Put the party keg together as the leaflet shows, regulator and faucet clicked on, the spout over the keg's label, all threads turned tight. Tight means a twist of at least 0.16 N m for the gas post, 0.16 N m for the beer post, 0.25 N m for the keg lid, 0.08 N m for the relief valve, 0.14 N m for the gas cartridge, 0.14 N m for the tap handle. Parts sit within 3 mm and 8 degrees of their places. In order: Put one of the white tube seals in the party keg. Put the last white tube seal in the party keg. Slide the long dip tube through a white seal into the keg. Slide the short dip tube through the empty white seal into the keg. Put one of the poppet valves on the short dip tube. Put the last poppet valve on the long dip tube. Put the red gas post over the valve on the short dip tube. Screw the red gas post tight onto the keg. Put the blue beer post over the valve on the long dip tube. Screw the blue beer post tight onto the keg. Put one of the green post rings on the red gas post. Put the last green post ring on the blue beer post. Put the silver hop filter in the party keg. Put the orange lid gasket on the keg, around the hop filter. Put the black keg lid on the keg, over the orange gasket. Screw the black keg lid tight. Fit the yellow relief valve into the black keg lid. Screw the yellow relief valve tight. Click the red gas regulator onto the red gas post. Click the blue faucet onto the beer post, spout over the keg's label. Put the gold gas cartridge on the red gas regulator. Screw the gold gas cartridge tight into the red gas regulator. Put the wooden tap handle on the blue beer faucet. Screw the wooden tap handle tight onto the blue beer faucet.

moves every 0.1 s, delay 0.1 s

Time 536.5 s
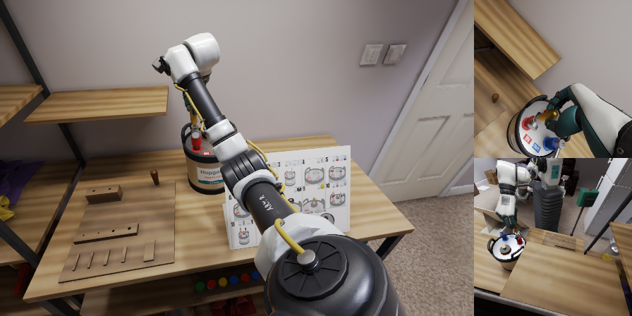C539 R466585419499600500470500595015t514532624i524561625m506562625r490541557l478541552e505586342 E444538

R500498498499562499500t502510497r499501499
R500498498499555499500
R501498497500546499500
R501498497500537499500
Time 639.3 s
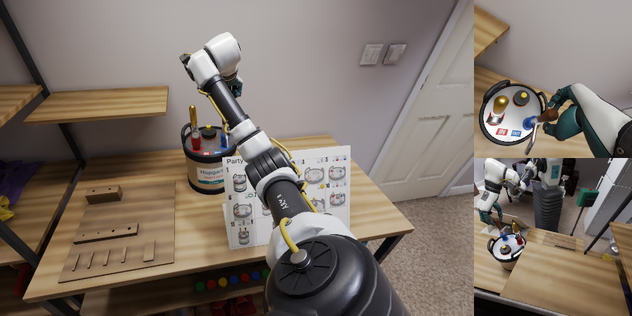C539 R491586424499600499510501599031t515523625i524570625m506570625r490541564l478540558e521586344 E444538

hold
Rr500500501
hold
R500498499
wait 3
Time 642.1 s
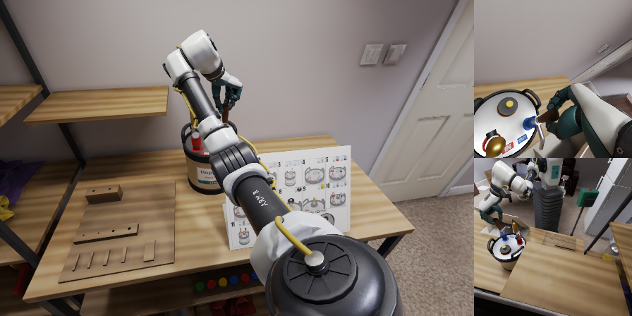C539 R491586425499600499565501576019t511529624i524562624m507565626r490542557l478541552e500580342 E444538

R501498498500508500500t509521494r499501499l500500499
R500497498500507500500
hold
Rt510520493
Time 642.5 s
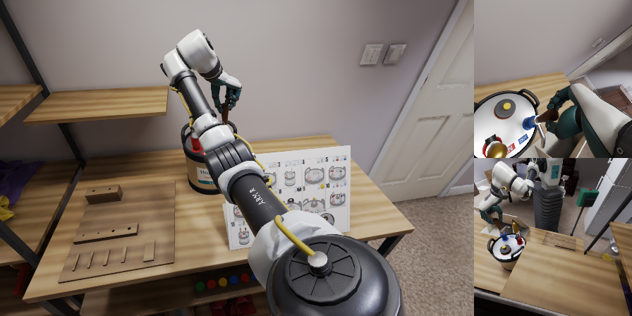C539 R491586425499600499571501571019t512529624i524563625m507565626r490542556l478542551e498579342 E444538

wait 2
Rt507514497i499495499m499492497
Rt501503500i500499500m500498500
Rt500498500i500501500m500502500
R500498498t500496500i500503500m501504500
Rt500496500i500504500m500505500
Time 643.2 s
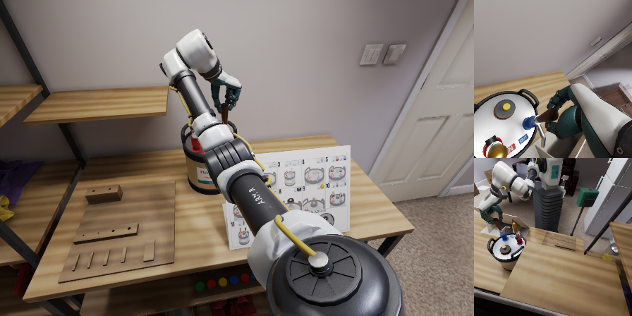C539 R491586425499600500571501570022t512528624i524564625m506566626r490543556l478542551e498579343 E444538

Rt500497500m500503500
Rt501498500r500499502l500499502
Rt502499500r500499504l500499503
Ri499501500r501497505l501498506
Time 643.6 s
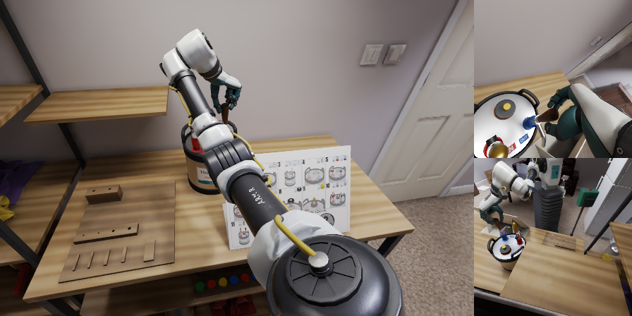C539 R491586425499600500572501570030t512524624i524568625m506570626r490542556l478541551e498579343 E444538

Rt502500500r500499506l501500504
Rl501500502
Ri500501500r500500504l500500502
Rr500500502
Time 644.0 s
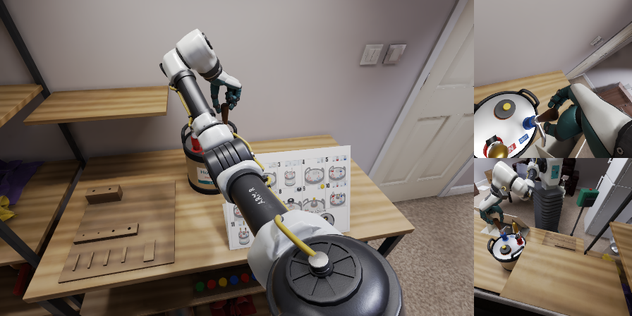C539 R491586425499600499572501570030t514524624i523569625m506570626r490540563l478540556e498579343 E444538

Rt500498500i500503500m500502499r500500502
R501492498t500497500l500500502
R500484498r500500501
R500476498m500501500l501500501
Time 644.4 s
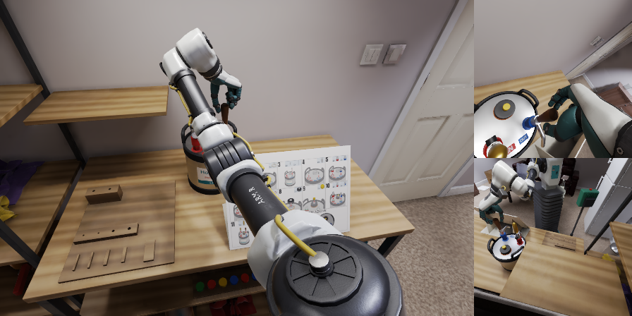C539 R491585425499600499572501570035t515522624i523572625m507572625r490540565l478540558e498578343 E444538

R500474498t500497500i500502500m500502500
R506476499t500486500i500514500m500514500l501499501
R514481500t500483500i500517500m500517500
R526487502500501500500
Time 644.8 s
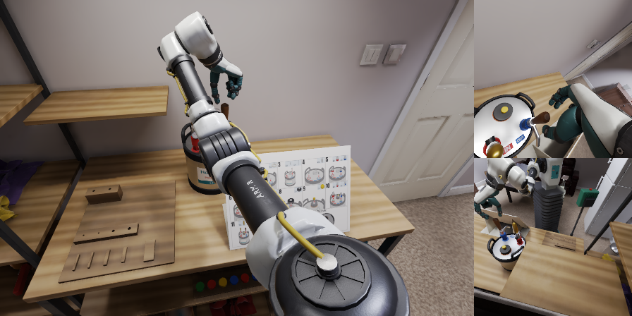C539 R493576425499600499572501570057t515511625i524583625m507583625r490540566l479539560e496571344 E444538

R536490504
R543492505
R545492505
R545492505
